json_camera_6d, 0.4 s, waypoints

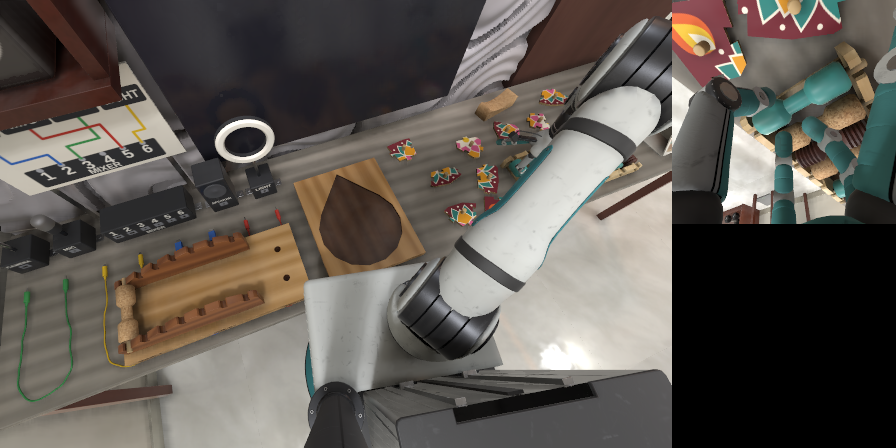R 578 -165 895, 8 41 91, 93 -36 8, 36, tips 0 -26 147, 112 -37 130, 15 21 147, -16 21 147, -111 -36 131. Base. Camera 844, 0 -43 -90
{"arm": {"position": [0.578, -0.165, 0.895], "rotation": [-0.357, -0.840, 0.410, 0.931, -0.356, 0.080], "gripper": 0.036, "thumb": [0.000, -0.026, 0.147], "index": [0.112, -0.037, 0.130], "middle": [0.015, 0.021, 0.147], "ring": [-0.016, 0.021, 0.147], "little": [-0.111, -0.036, 0.131]}, "base": [0.000, 0.000, 0.000]}

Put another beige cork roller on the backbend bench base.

{"arm": {"position": [0.586, -0.161, 0.909], "rotation": [-0.357, -0.840, 0.409, 0.931, -0.358, 0.077], "gripper": 0.036, "thumb": [0.000, -0.026, 0.147], "index": [0.114, -0.037, 0.129], "middle": [0.015, 0.021, 0.147], "ring": [-0.016, 0.022, 0.147], "little": [-0.114, -0.037, 0.128]}, "base": [0.000, 0.000, 0.000]}
